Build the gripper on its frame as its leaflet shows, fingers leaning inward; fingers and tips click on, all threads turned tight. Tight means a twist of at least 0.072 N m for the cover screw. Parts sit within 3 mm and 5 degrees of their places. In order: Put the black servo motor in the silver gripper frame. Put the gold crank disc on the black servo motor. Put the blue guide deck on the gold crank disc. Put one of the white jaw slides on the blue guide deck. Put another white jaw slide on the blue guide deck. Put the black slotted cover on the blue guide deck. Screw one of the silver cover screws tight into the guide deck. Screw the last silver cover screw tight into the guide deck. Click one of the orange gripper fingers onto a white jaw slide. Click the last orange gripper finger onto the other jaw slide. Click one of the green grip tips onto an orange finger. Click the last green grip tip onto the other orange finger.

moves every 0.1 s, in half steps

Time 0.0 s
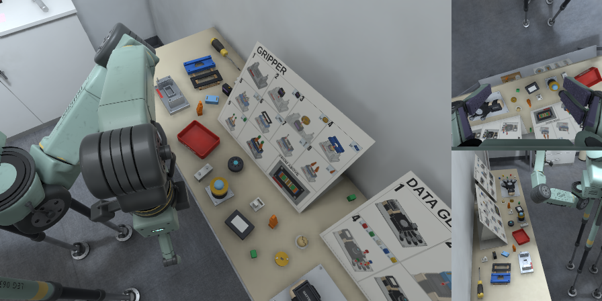C561 R476626278500600500478500598120e451600357

hold
B500502500
B499508500
B499515500
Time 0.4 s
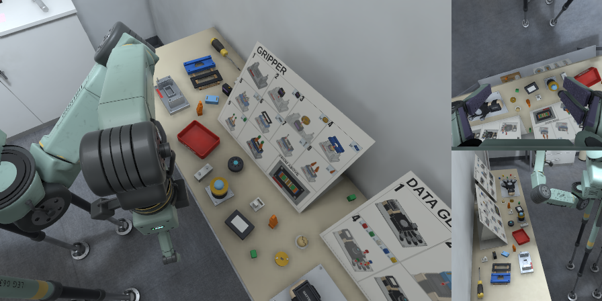C561 R475626280500600500478500598120e451600358

B498523500
B498528500
B497534500
B497537500
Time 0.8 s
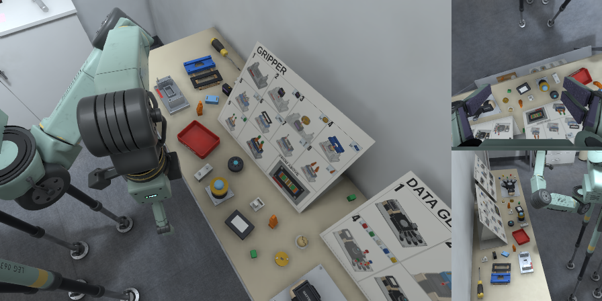C561 R472626292500600500478500598120e447600370

B497539500
B497539500
B497538500
B497535501
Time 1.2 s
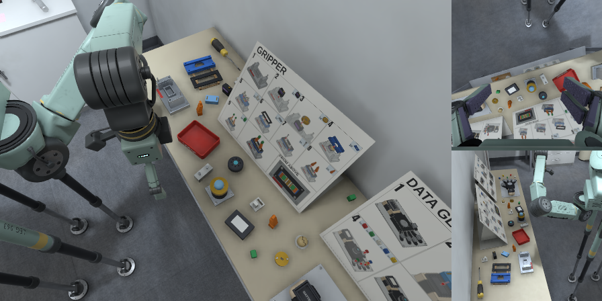C561 R467626308500600500478500598120e442600386

B498531501
B498526500
B499520500
B499513500
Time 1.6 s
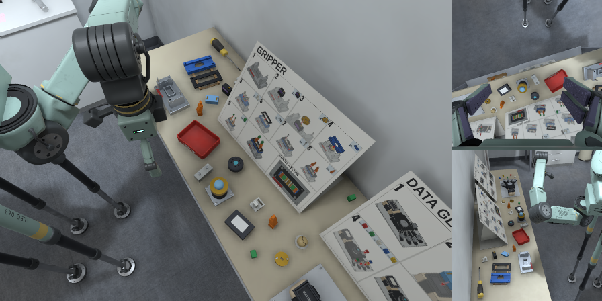C561 R463626319500600500478500598120e439600397

hold
hold
hold
R506506513500492500460 B500501500
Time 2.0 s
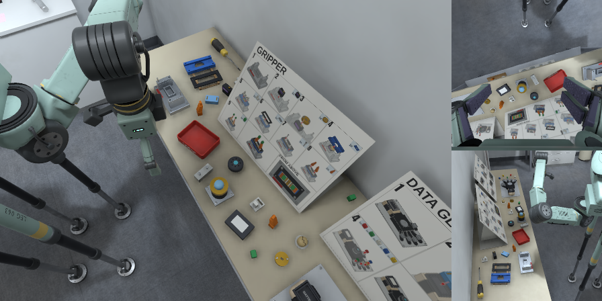C561 R464626319500600500477500597120e438600398

R513514533497482501460
R523526558495468502460
R533536578495454502460
R540544594495444502460
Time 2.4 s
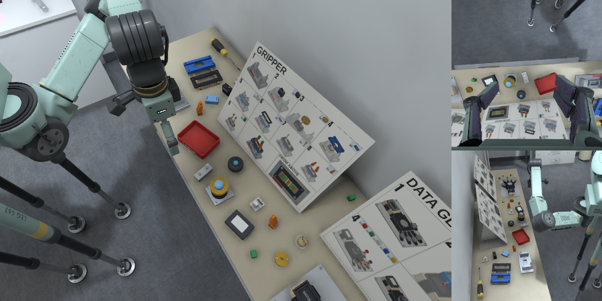C561 R469632333499600496451502587094e431605407

R545548604493440502460e416518554
R545548608493438502460e406502546
R543546608493438502461e423508535
R546548607495436502500
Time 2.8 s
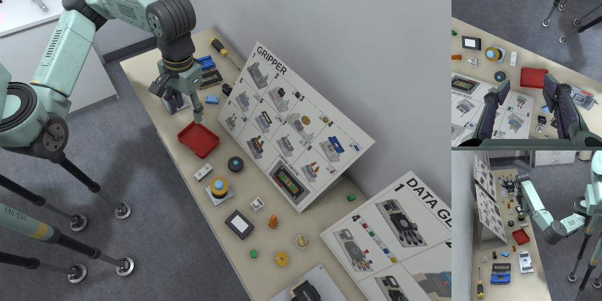C561 R478643356500600490417505556058e414609417

R546548605495438502500
R546548605496438500500
R545548604494438500500
R544548606494438500500
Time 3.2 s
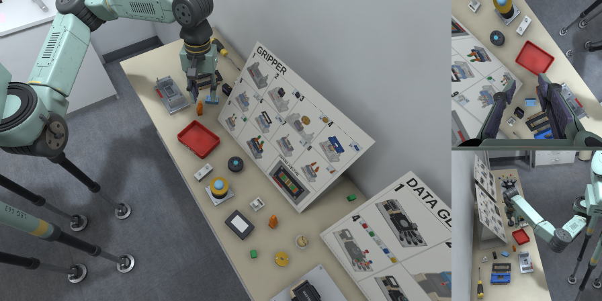C561 R488654379503599486401505512042e406615421

R546548605495438502500
R548548607495438502500
R548548605495438502500
R545548602496440500500
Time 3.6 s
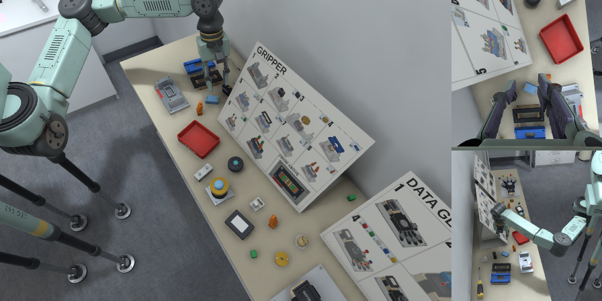C561 R498664403508598483406502466042e404620423

R543548597496444500500
R538552580496452500500
R530554562497462501500
R518546537500478500500
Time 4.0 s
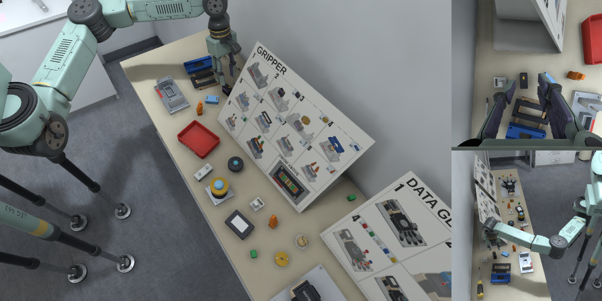C561 R504676419512598483422499437042e407626423

R508536514501490498500
R504522500
R503510499
hold
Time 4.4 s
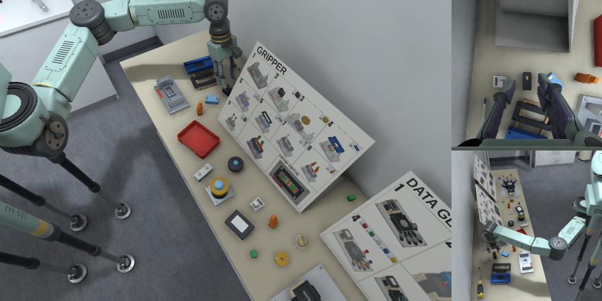C561 R505680420513598484424499436042e407628424

hold
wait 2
R498508499500502500494
R496518500
R497532503
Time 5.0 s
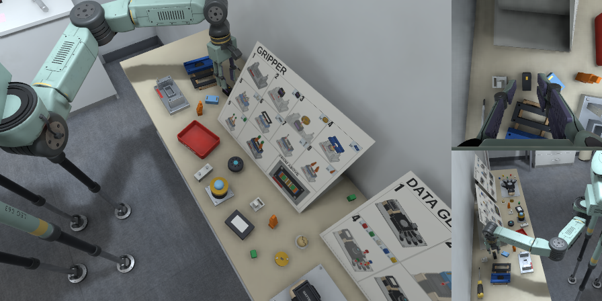C561 R504682420513598484423500436037e407629424

R499540502
R500536500
R500524500
R498510499
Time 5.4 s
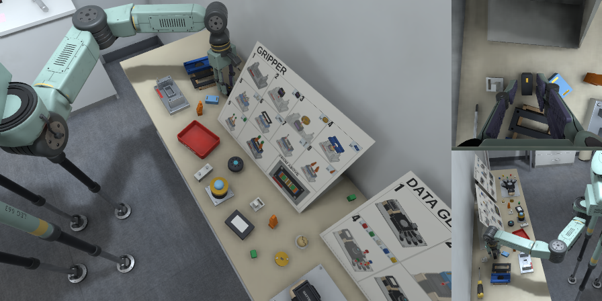C561 R504689420513598484423499436036e406633425

hold
R500500500
hold
R500500500500500500473
hold
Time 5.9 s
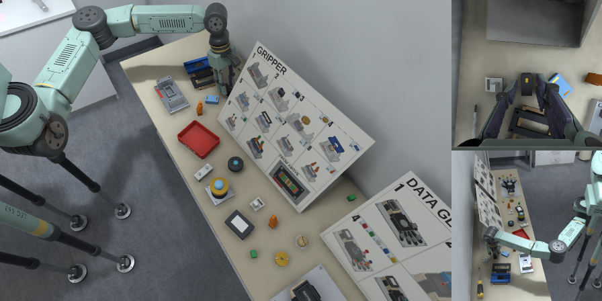C561 R504689420513598484423500436034e406633425

hold
hold
hold
hold
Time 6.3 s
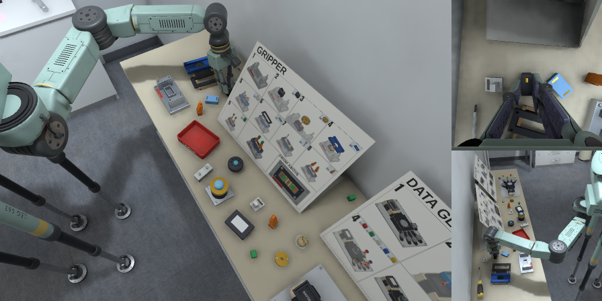C561 R504689420513598484423500436019e406633425

R500496500
R500486500
R496468500
R481444499500502500500
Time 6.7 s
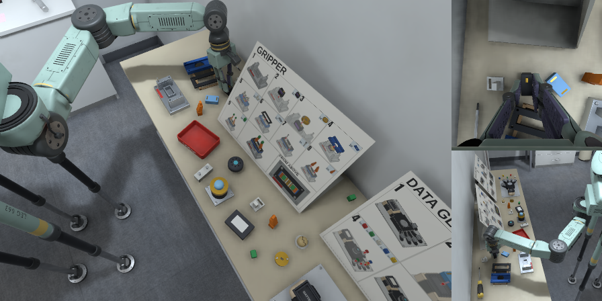C561 R504686420513598484423500436019e406631425

R460428498500504500500
R431434496500506500500
R403450496500508500500
R389466495500510500500
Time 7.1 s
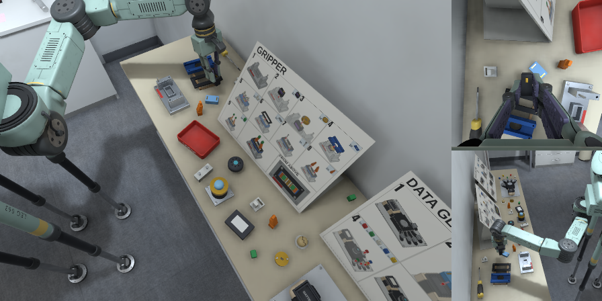C561 R490673419513598484420501439019e392625426

R382476495499512502500
R381482492497512503500
R387486494497512503500
R397496496499510502500
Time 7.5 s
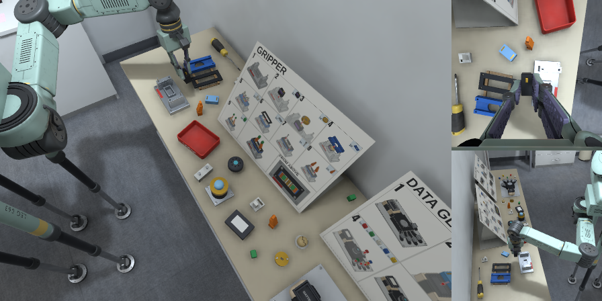C561 R465668418512598483416501446019e369624424

R410510496499508502500
R442532495497506501500
R473550498
R492552499499502502500
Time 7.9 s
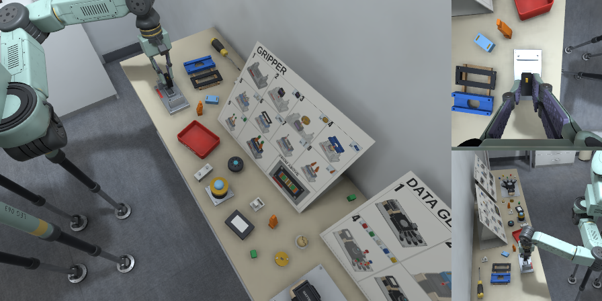C561 R452674417510598482413500450019e356629421

R498536499
R500520500
R500510500
hold
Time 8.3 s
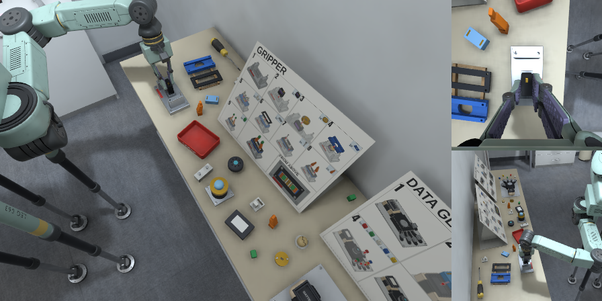C561 R451680417510598482413500450019e356632421

hold
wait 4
R499502502
R497504503
R497506501
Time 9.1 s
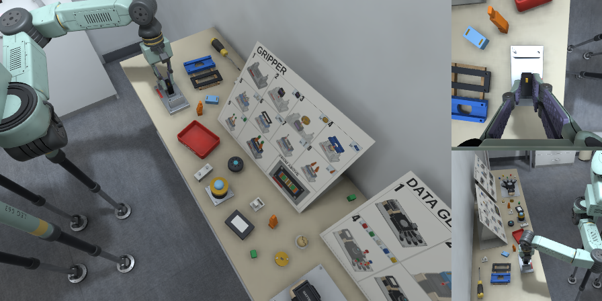C561 R451680417510598482413500450019e356632421

R500506500
R500508500
R500508500e498498499
R500506500e498498499
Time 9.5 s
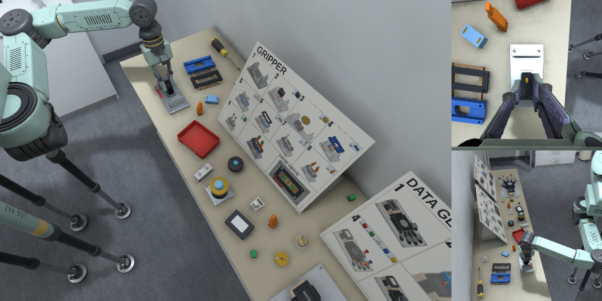C561 R451682417510598482413500450019e355633421

Re498498499
hold
hold
R500506500
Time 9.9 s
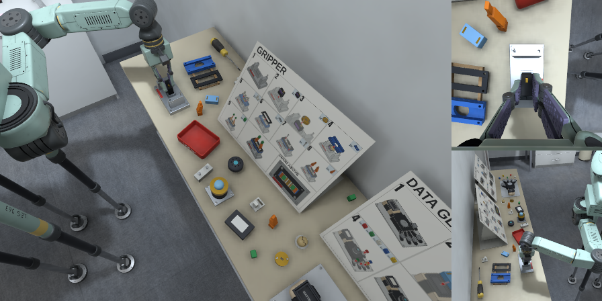C561 R451682417510598482413500450019e355632421

R500512500
R500516500
R500514500
R500508500
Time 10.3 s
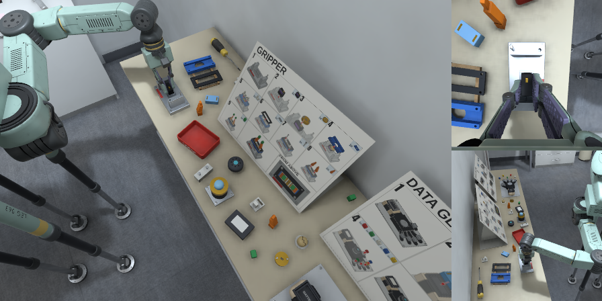C561 R451685417510598482413500450019e355634421

hold
hold
R500502500500500500537
hold
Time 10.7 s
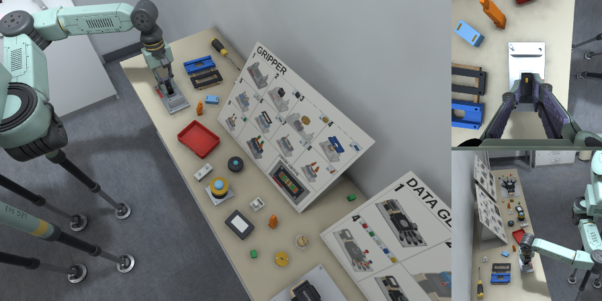C561 R451686417510598482413500450021e355634421

hold
hold
hold
hold
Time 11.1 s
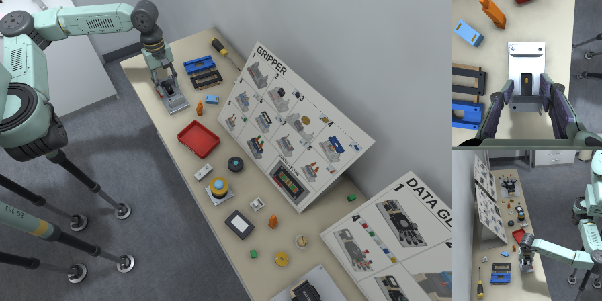C561 R451686417510598482413500450053e355634421

hold
hold
R500492500
R500476500
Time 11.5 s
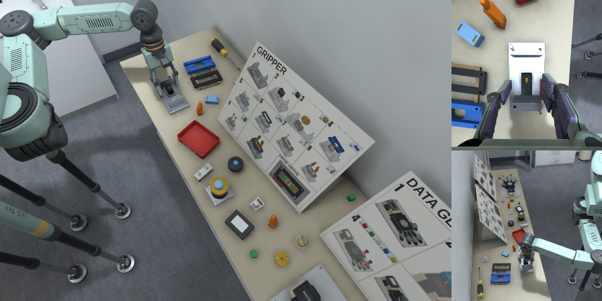C561 R451684417510598482413500450056e355634421

R501450496
R503418491
R513410471502498501500
R528422436501496503500
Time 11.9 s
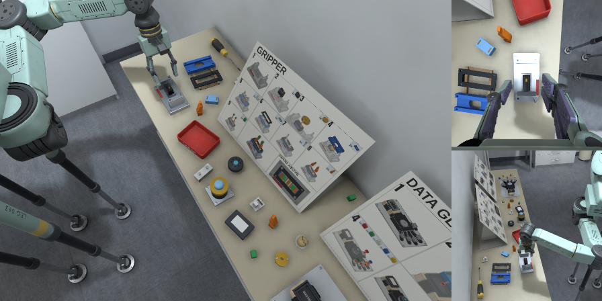C561 R453668412510598483414500449056e357626421

R542452405503494503500
R549478390503492503500
R550494382501492503500
R550500382501492503500
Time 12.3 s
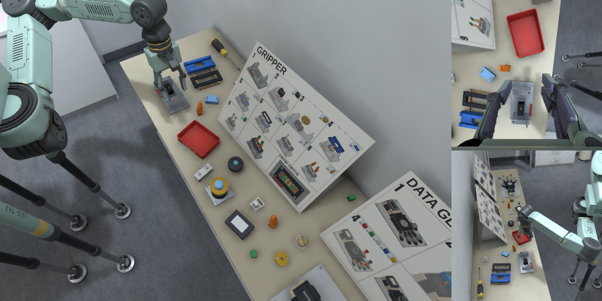C561 R464663389508599486417499444056e370616422

R552500383501492503500
R551500385501492503500e600468495
R550500382501492503500e614484493
R551500380502492501500e624500488
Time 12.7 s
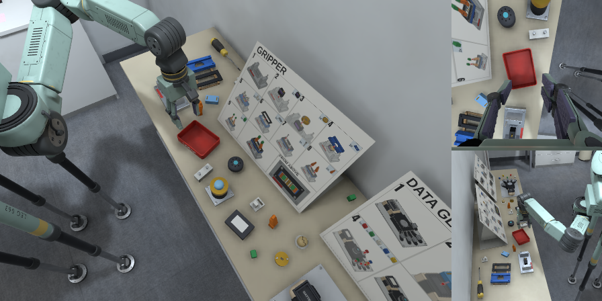C561 R475663363507599489420498439056e393609421

R550502384502492501500e627506479
R551502385501492503500e629496463
R553500381503492503500e635504452
R552500383504490501500e627502440
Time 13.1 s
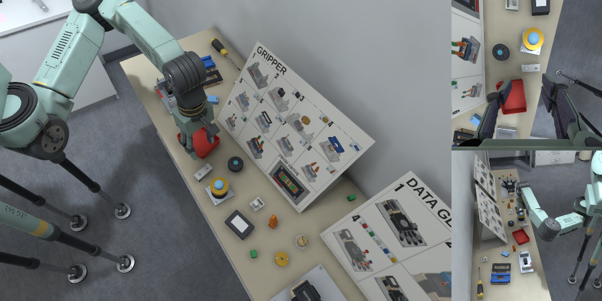C561 R486663338505600492424498435056e422609414

R553504385502490501500e624514431
R557506387502492501500e617516422
R562512391501492503500e606508411
R568516391504492501500
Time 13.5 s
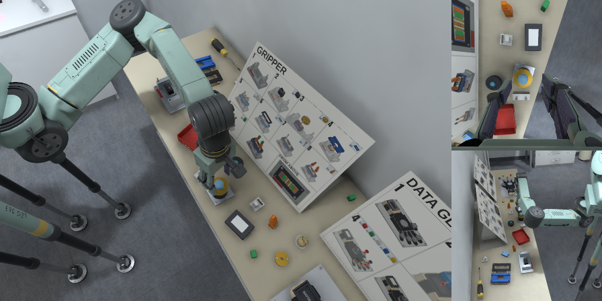C561 R497665317503600494428498430056e447611397

R571520396504492501500
R576526400502492501500
R580532410502492501500
R585536414503492499500
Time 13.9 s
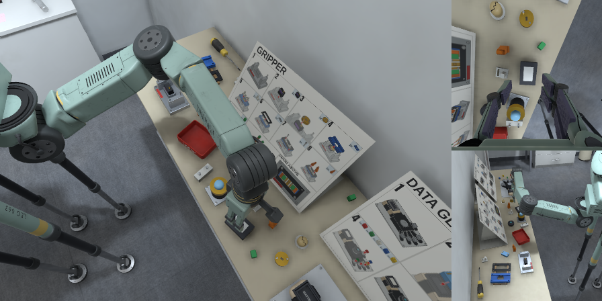C561 R516671293501600497434498425056e464612373

R586540417503492499500
R587540421503492499500
R585542427503492499500
R574542438503492499500
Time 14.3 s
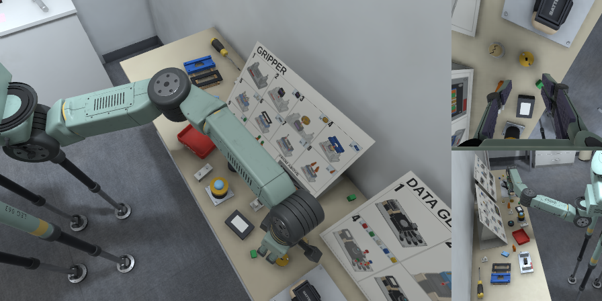C561 R533680276499600500438499421056e474620347

R555542454
R532538476501498498500
R517530494
R507516503
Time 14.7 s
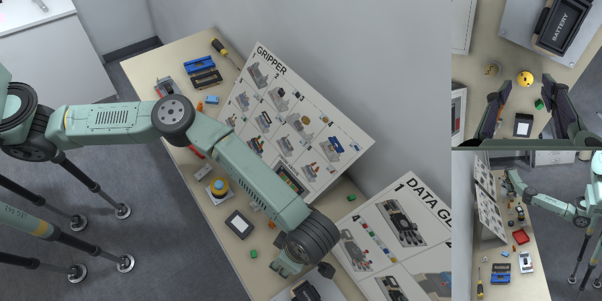C561 R539687270499600500440500420056e476626334

R503506503
hold
hold
hold
R501514503501500498494
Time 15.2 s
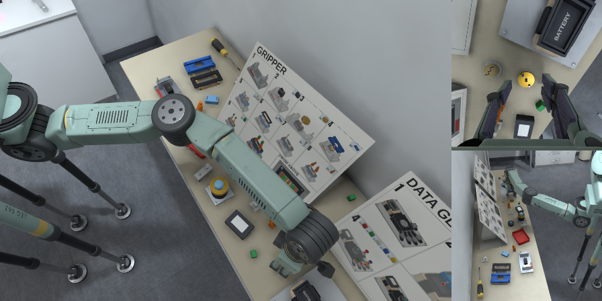C561 R539687271500600500440500420056e476626335

R500530504
R499536502500502500500
R500530500
R500516500
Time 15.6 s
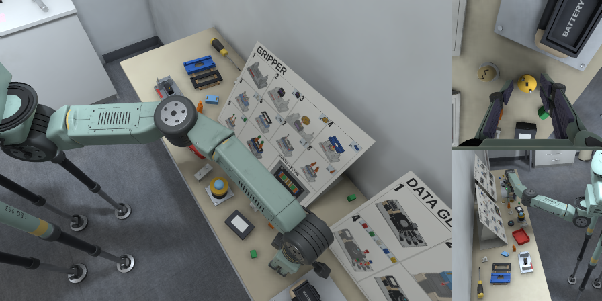C561 R539694271500600500439500421050e476629335

hold
R500500500
hold
R500500500500500500473
hold
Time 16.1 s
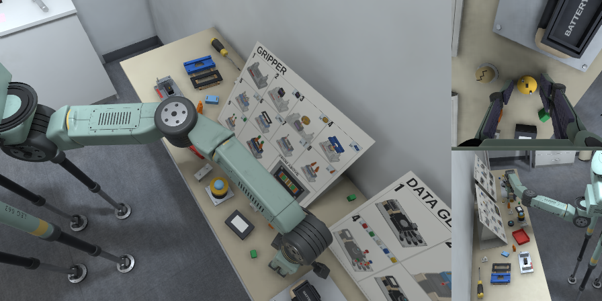C561 R539694271500600500439500421049e476629336

hold
hold
hold
hold
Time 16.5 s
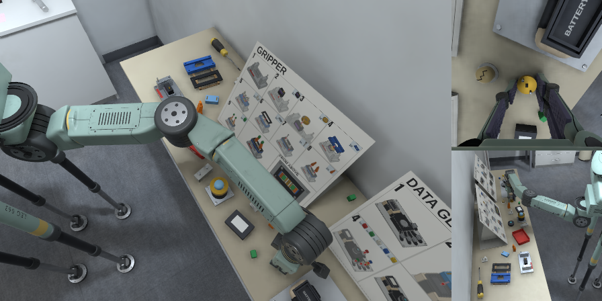C561 R539694271500600500439500421036e476629336

R500498500
R500484500
R499464504
R492434516
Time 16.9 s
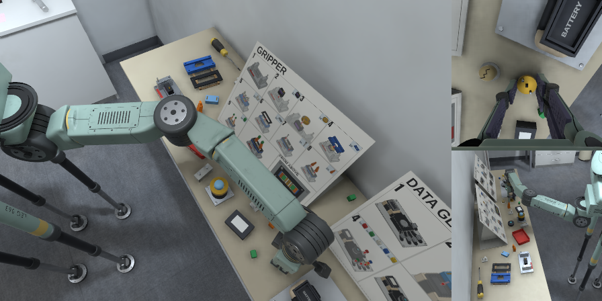C561 R539691272500600500439501421035e476627336

R479414533500502500500
R464422561500504500500
R448446587499506502500
R439470607499508502500
